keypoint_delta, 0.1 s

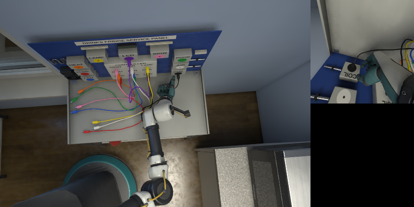R 80 1161 321, 25 14 96, -17 98 -10, 10, tips 16 29 124, 15 65 125, 6 43 74, -10 40 66, -22 39 59. Base. Camera 1270, 0 98 18, 100 0 0

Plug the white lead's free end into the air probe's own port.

R497465500519547488515536483t500500500i500500500m500500500r500500500l500500500 B500500500
